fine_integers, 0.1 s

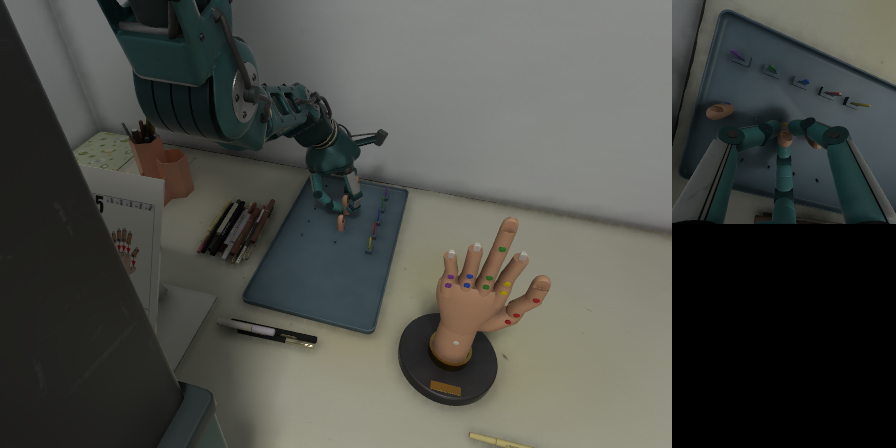R 456 -73 34, 1 -27 -96, -99 14 -5, 10, tips 0 -13 152, 12 7 151, -12 7 152. Base. Camera -163 -214 553, 72 19 -67, 28 -96 3
45633,-7255,3393,19244,-22360,3199,1035,0,-1269,15174,1205,696,15147,-1197,691,15222,0,0,0

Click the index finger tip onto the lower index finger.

45162,-7759,6302,18942,-22634,3212,0,0,239,14302,-675,-393,13960,967,-530,13807,11,2,0
